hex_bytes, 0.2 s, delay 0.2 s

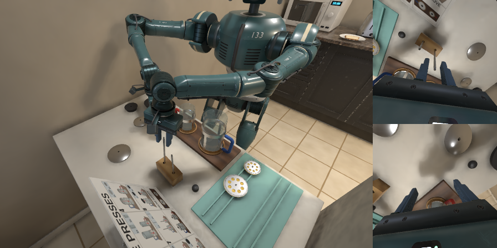R -140 513 611, 0 100 0, -23 0 97, 90. L -78 435 381, -8 100 -1, -89 -7 44, 28. Base. Camera 1424, 0 68 73, 100 0 0

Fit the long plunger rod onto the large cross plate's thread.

8008008008008008002F78008027FA800800800FEF800800800
